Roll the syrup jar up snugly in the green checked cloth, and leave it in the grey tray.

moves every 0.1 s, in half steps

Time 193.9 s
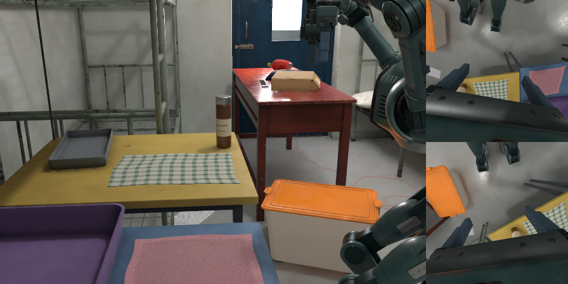C517 R581541586500600500469500405110e629501643 L574529527500600500468500405110e596499459

L500500500500500500460
R481514503503498510500 L502514499503490496460
R453534508505496522500 L503534496504476491460
R434550511507494532500 L502548495506468486460
R429554511508494534500e495510507 L502552495506464486460
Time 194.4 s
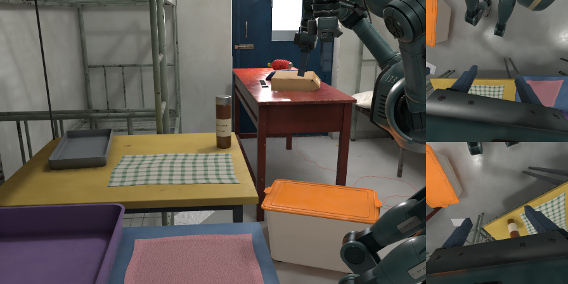C517 R571549587483598504472499404110e628502644 L575537526507600504486505401075e596501456

R428552512509494536500e494508505 L504554496506464486460
R429550511507494537500e492510506 L504550496506464486460
R429550511507494537500e489510505 L504550496508464485500
R430550513507494537500e487512502 L504552496508464485500
R429548511509494536500 L503552496506464486500
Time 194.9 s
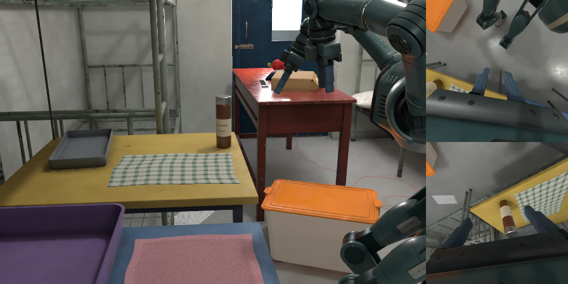C517 R552562590452587509478497402110e625505645 L576551525517598514520511403030e595508449

R429548511508494534500 L501550497506464486500
R429548511507494537500 L503550496506466486500
R429548511507494537500 L503550496506464486500
R432546512509494536500 L503550496506464486500
R432546512509496536500 L501550497506464486500
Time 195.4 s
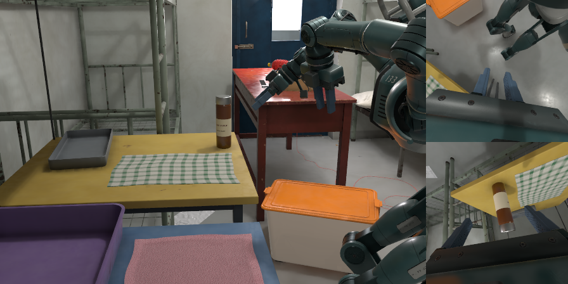C517 R533575593426567511484499401110e618510644 L576564524523594526552511415030e595516442

R431546510507496537500 L501550497507464487500
R431546510507494537500 L501550497507464487500
R450534507506494526500 L501538497506474490500
R478516505502498513500
R495500503
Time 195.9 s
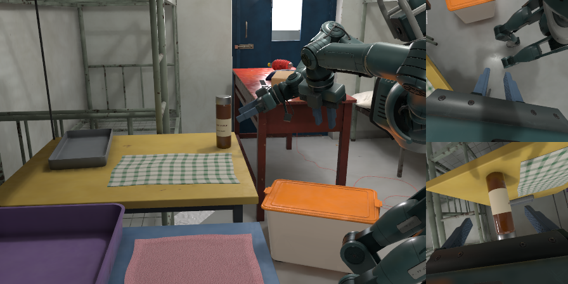C517 R521583594413549510489500401110e609521643 L576573523524590536570509429030e596525436

L500498500500500500500
L500500500
hold
R494504501501500502477 L500504500499498498500
R471516497e482510482 L500522500503484492500
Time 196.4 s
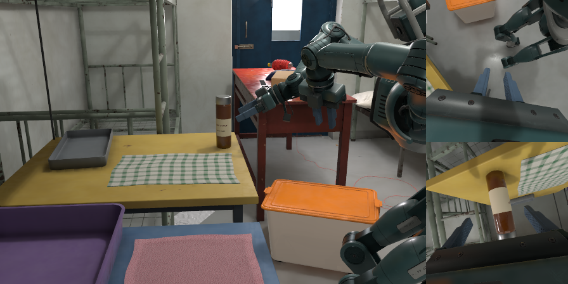C517 R520584595413548510488500401104e609521643 L576574523524590536572509431030e596525436

R450530494500500500469 L499542498505470488500
R440534492 L500552496506464486500
R445532497 L500552496506464486500
R452526502 L499550498506466486500
R462520504 L498544496507468487500
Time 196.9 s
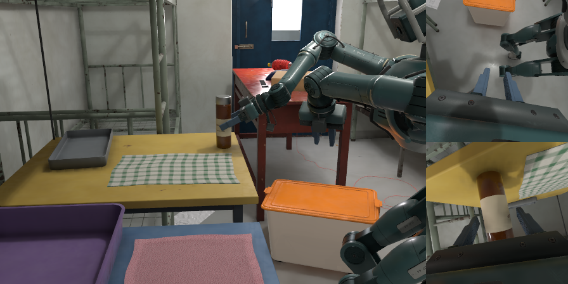C517 R507591593413548510488500401078e601529637 L576586522522585548589502455030e598538429

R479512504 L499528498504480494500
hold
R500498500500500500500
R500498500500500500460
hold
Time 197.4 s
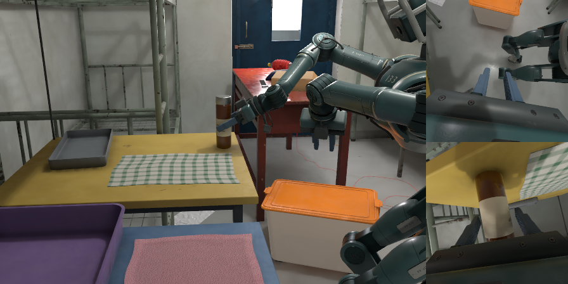C517 R504593594413548510488500401068e600530636 L576589522520584551593500463030e599544427

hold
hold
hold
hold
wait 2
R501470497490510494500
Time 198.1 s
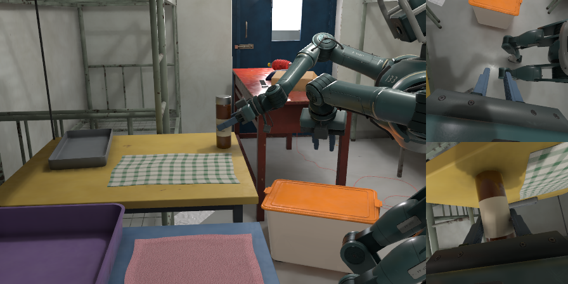C517 R504592594413548510488499401052e600530636 L576589522520584551593500463030e599544427

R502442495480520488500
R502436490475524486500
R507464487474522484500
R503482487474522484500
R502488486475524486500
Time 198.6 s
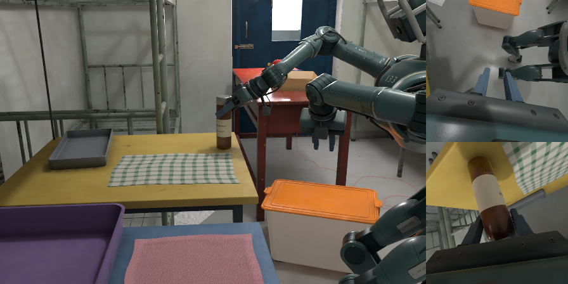C517 R505582592423562515468482407055e601525632 L576589522520584551593500463030e599544427

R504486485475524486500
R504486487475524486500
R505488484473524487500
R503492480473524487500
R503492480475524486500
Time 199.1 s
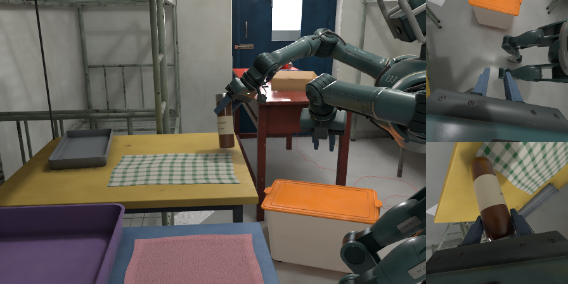C517 R506580587436576514445468423055e598527628 L576589522520584551593500463030e599544427

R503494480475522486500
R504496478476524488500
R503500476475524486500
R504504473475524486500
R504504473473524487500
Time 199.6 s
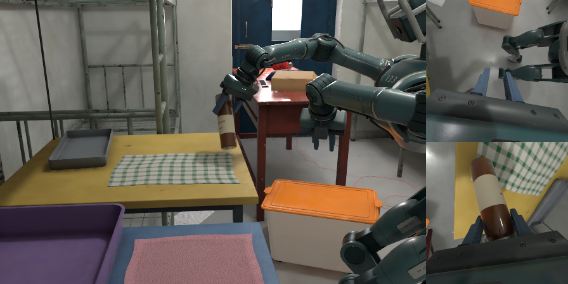C517 R507580581450586508425462446054e595530622 L576589522520584551593500463030e599544427

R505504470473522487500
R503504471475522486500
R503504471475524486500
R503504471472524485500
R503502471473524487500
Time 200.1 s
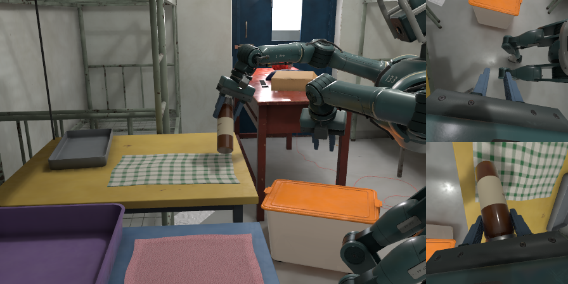C517 R508582574462592497412463470053e593535617 L576589522520584551593500463030e599544427

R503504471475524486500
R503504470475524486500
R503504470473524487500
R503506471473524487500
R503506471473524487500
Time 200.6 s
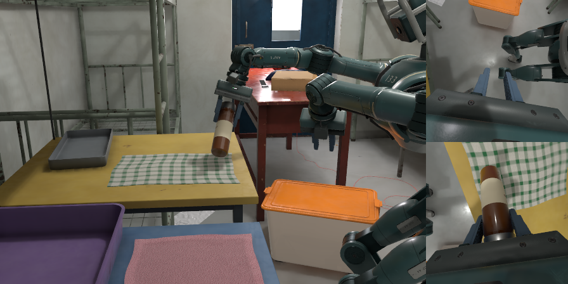C517 R509584566473594480404473501051e591540611 L576589522520584551593500463030e599544427

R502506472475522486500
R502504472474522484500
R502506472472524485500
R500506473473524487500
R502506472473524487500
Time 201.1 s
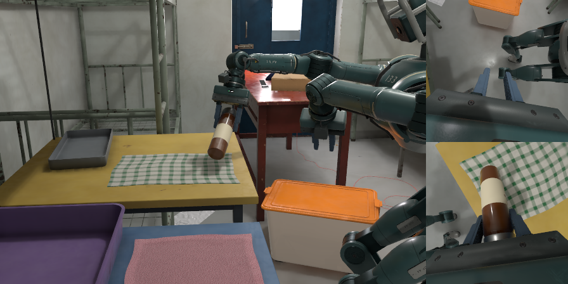C517 R509586559480591463404490527051e589545608 L576589522520584551593500463030e599544427

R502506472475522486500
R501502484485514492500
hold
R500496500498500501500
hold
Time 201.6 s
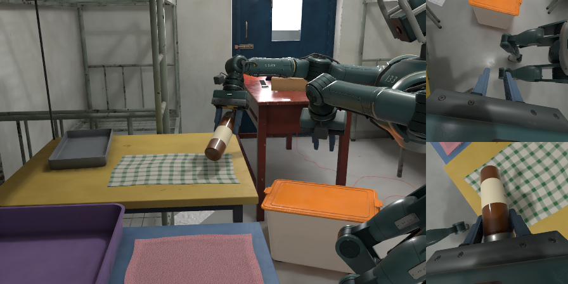C517 R509588555482588455407500537051e589547608 L576589522520584551593500463030e599544427

hold
hold
B505499504
B515498510
B526496517
B537495524
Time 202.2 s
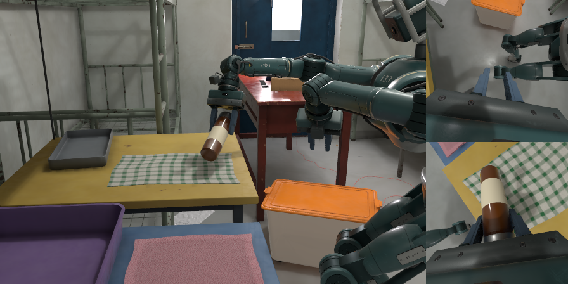C517 R506587554483587455406500535051e583547608 L573589522519584551594501465030e597544428

B546494531
R498498501 L500500500 B553493536
B560492540
B564492542
B567492544
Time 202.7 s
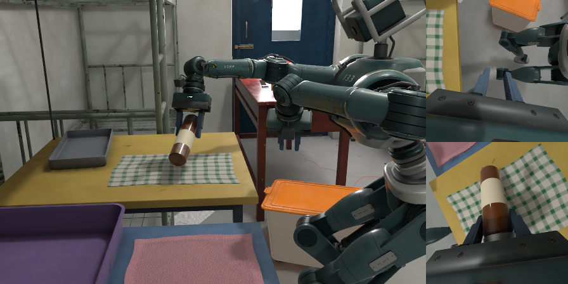C517 R478588545489587453402500522051e548547609 L549589523512584554598500478030e587545432

B568492546
B568491546
B565492544
B561492541
B555493537
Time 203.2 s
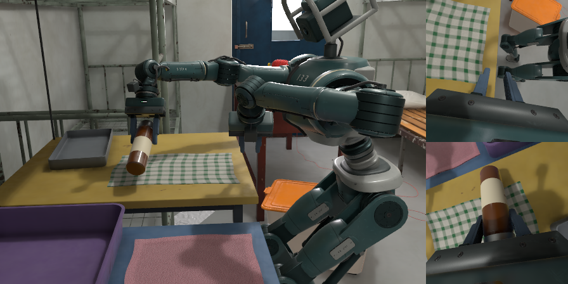C517 R448588529497587452400500506051e507547604 L522589519503584555600500494030e574544436

B548494532
B539495526
B530496520
B519497513
hold
